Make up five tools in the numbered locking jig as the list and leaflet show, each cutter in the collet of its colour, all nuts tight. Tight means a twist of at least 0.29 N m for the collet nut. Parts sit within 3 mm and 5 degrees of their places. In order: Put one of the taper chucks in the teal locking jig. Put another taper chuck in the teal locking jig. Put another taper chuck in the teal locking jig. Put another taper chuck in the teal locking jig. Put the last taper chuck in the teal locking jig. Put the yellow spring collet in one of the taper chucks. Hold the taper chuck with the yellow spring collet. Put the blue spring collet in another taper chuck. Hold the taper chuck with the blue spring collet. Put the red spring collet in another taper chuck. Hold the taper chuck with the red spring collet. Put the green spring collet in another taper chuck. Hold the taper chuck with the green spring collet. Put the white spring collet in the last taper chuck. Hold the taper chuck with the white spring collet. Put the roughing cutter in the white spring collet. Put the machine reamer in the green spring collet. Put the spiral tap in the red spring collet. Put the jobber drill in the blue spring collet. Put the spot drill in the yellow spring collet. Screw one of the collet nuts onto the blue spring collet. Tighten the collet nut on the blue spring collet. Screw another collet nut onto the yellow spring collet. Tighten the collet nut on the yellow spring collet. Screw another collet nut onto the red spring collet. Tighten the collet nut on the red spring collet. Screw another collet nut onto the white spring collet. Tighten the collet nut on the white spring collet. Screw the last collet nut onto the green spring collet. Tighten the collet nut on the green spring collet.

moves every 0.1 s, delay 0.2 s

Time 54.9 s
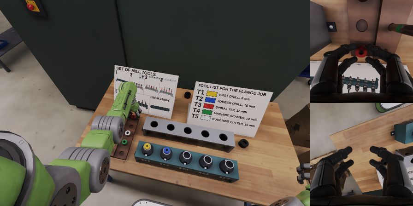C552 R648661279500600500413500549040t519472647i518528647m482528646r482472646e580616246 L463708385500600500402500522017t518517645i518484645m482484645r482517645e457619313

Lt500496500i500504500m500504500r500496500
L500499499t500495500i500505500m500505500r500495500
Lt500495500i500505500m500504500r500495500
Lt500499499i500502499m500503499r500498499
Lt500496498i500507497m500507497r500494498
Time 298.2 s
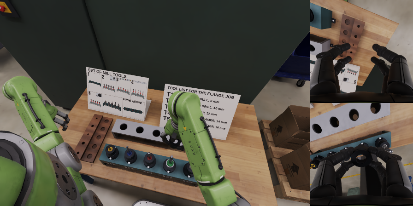C552 R519650314500600501592500460030t519477645i518522645m482523646r482477645e544612245 L383658339500600499400500493050t518533647i518467646m482467647r482533647e431611280

R497503481499463500500i502471487m502470486r502530486
R498502487499471500500i502471487m502470487r502530487
R499501491500481500500i502471487m502470487r502530487
R500500495500491500500i502471487m502470486r502530486
Ri502471487m502470486r502530486
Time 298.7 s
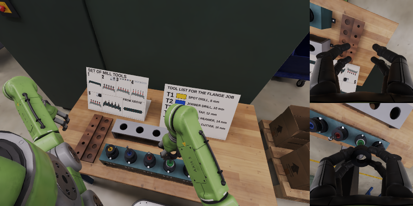C552 R517652304500600500598500520030t519477645i518522645m482523646r482477645e546614238 L383658339500600499400500492050t518533647i518467646m482467647r482533647e430611280

Ri502471487m502470486r502530486
Ri502471487m502470486r502530486
R501503499500500501500i502471487m502470486r502530486
R500512498i502471487m502470486r502530486
R499523498500499501500i502471487m502470487r502530487
R500532498500498500500i502471487m502470487r502530487
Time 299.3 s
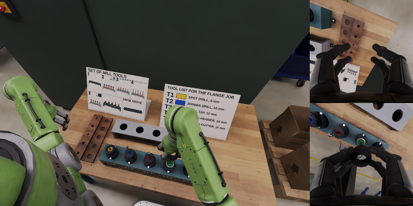C552 R517654304500600500597500525030t519477645i518522645m482523645r482477645e547614237 L383658339500600499400500493050t518533647i518467646m482467647r482533647e431611280

R500537498500498500500i502471487m502470486r502530486
R501539498500498500500i502471487m502470486r502530486
R501538498i502471487m502470486r502530486
R501534498501498501500i502471487m502470487r502530487
R500528498i502471487m502470487r502530487
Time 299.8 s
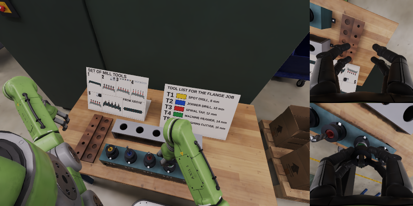C552 R516671303500600499596500528030t519477645i518522645m482523645r482477645e547624235 L383658339500600499400500493050t518533647i518467646m482467647r482533647e431611280

R501520499501499500500i502471487m502470486r502530486
R501513499500499500500i502471487m502470486r502530486
Ri502471487m502470487r502530487
Ri502471487m502470487r502530487
Ri502471487m502470487r502530487
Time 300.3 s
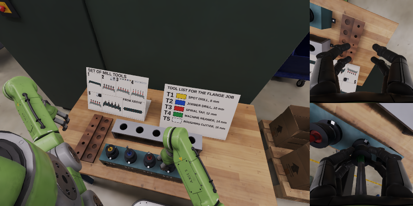C552 R516683304500600499595500530029t519477645i518522645m482523645r482477645e548630234 L383658339500600500400500493050t518533647i518467646m482467647r482533647e430611280

Ri502471487m502470486r502530486
R500499499i502471487m502470486r502530486
Ri502471487m502470487r502530487
Ri502471487m502470487r502530487
Ri502471487m502470487r502530487
Ri502471487m502470486r502530486
Ri502471487m502470486r502530486
Ri502471487m502470487r502530487
Ri502471487m502470487r502530487
R500499499500504500500t499519493i502471488m502471487r502530487
R500501499500523500500t499518493i502472488m502472487r502529487
R500503499500544500500t499518494i503473489m502472488r502528488
